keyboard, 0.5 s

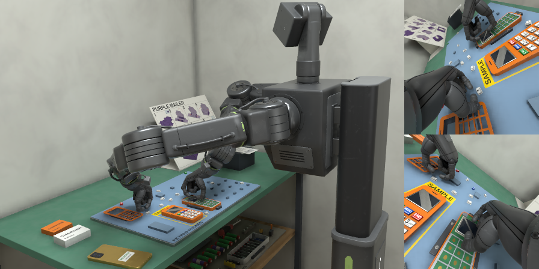R -46 523 1278, -7 99 -12, -81 1 59, 15, tips 14 20 90, 14 59 91, 6 36 62, -8 34 55, -17 33 50. L -201 527 1203, -3 100 -7, -36 -7 -93, 5, tips 15 -27 90, 15 -52 92, 5 -37 62, -8 -34 56, -18 -33 50. Base. Camera 545, -1 23 97, 100 3 0

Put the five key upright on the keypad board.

R> a1 r9 w1 x2 thumb 1 4 0 index 0 -3 0
